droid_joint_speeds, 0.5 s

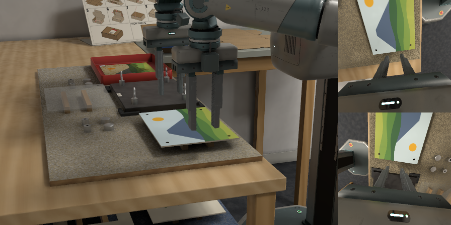R joints 107 -8 -98 78 -71 84 -7, 544 182 85, -1 -1 -100, 100 0 -1, 40. L joints 103 68 -93 104 97 -98 -54, 544 459 84, 0 -1 -100, -100 0 0, 40. Torso joints 580. Base. Camera 881 1460 452, -24 -92 -31, -97 26 -1

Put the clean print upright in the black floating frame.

[-0.01, -0.01, 0.00, -0.02, -0.01, 0.00, 0.00, 0.69, 0.05, 0.01, -0.07, 0.00, 0.01, 0.03, -0.01, 0.69, -0.001, 0.000, 0.000, 0.000]
